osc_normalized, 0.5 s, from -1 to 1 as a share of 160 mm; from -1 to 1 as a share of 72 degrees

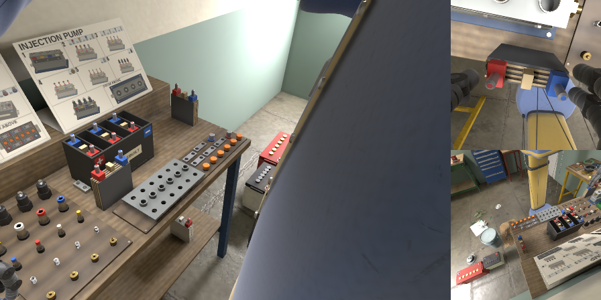R 583 227 979, -1 0 -100, 1 -100 0, 107, tips 0 -66 177, 15 63 178, -15 64 178. Base. Camera 133 282 1565, 29 -74 -61, -90 -43 9

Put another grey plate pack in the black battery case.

[0.001, -0.002, 0.000, 0.000, 0.000, 0.000, -0.08, 0.000, 0.085, 0.001, 0.000, -0.113, 0.000, 0.000, -0.024, -0.001, 0.000, 0.000, 0.000]
